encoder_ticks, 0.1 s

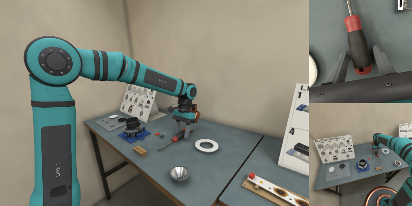R joints -3 7 108 -1 79 -3, 641 27 18, -24 -3 -97, -11 99 0, 48. Camera 175 -485 399, 51 81 -28, 83 -55 -11
2013,2125,3275,2035,2950,2012,48

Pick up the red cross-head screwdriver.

2013,2123,3278,2036,2945,2012,45
